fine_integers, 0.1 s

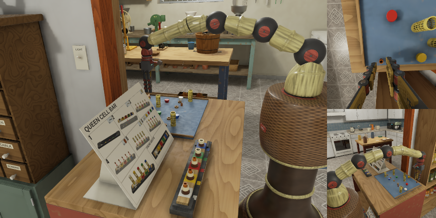R 782 -360 76, 0 1 -100, 35 94 1, 24. Base. Camera 750 1093 595, -3 -91 -42, -100 5 -4
78177,-35974,7648,-5621,-30849,-112,2391,0,0,0

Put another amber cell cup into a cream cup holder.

78281,-36259,5971,-5624,-30913,-40,2392,4,-3,0
